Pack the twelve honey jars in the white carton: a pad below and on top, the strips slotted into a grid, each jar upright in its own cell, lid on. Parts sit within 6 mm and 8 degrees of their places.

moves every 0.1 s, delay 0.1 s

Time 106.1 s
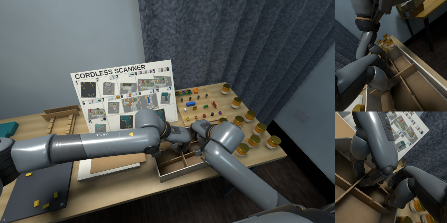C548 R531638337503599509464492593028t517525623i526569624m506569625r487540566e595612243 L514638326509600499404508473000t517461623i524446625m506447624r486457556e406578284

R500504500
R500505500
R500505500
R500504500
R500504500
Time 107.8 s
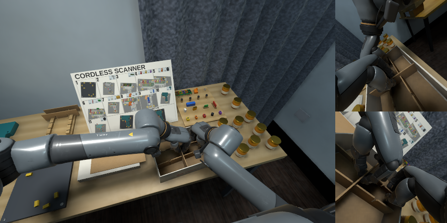C548 R531641337503599509465492593013t517531623i525562625m506560625r487540566e594612242 L514638326509600499404508473000t517461623i524446625m506447624r486457556e406578284

Rt500503500i500495500m500495500
Rt500503500i500495500m500494500
Rt500504500i500495500
Ri500495500m500499499
Rt499500500i500498500m500498499
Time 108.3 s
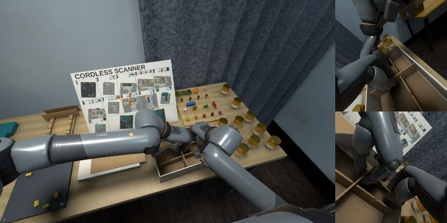C548 R531641337503599510465492593002t517535623i524555625m506553625r487540566e594612242 L514638326509600499404508473000t517461623i524446625m506447624r486457556e406578284

Rt501511496i500495497m500493496r500500499
Rt502522491i499490495m500488494r500500497
Rt504529486i499486493m500486492
Rr500500497
Rt504526488i499486494r500500497
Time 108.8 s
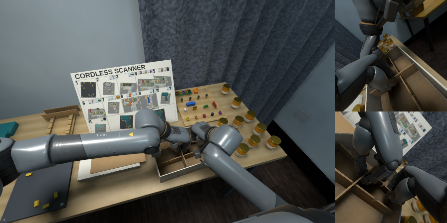C548 R531641337503599510465492593000t517539622i524553624m506551624r487540564e594612242 L514638326509600499404508473000t517461623i524447625m506447624r486457556e406578284

Rm500486492r500500497
Rr500500497
L500500500
Rr500501497
hold
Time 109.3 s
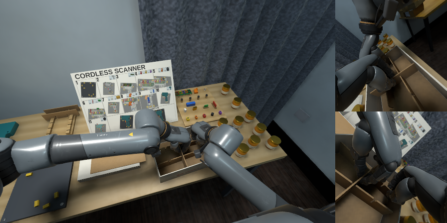C548 R531641337503599510464492593000t517539622i524553624m506551624r487540560e594612243 L514638326509600499404508473000t517461623i524447625m506447624r486457556e406578284

R500503502
R499503503i499485493r500501499
R499503504
R499503504
hold
